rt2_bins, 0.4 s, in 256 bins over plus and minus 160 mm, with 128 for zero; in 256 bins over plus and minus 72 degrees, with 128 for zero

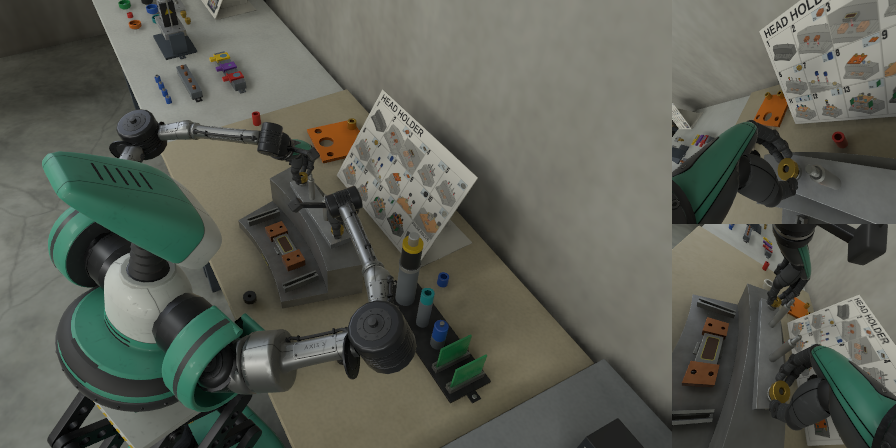R 528 -82 163, 0 -1 -100, 73 69 0, 26, tips 16 27 124, 24 67 126, 6 68 125, -10 40 65, -22 39 59. L 603 113 165, 1 -1 -100, -95 -31 -1, 27, tips 14 -25 124, 24 -66 125, 6 -68 125, -10 -40 66, -21 -39 59. Base. Camera -130 -701 1168, 49 46 -74, 68 -73 -1

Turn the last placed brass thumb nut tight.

0 127 129 127 128 128 64 229 128 132 126 128 126 127 128 126 127 128 128 126 129 129 126 128 128 127 128 127 62 231 129 118 124 127 134 127 129 133 127 128 128 125 128 128 126 128 128 128
